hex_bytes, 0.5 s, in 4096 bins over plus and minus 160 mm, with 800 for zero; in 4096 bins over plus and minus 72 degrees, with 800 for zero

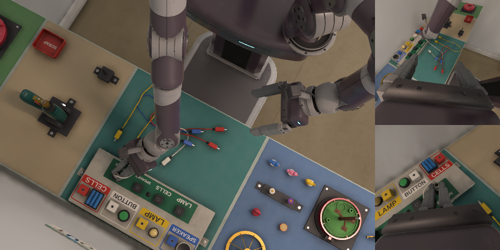R -189 1324 141, -65 65 -40, -53 0 85, 13. L 178 1087 266, -81 58 -4, 10 21 97, 94. Base. Camera 1385, 1 98 21, 100 -1 0

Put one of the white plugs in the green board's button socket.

7F68097B3800800800B988038057FF800800800000800800800
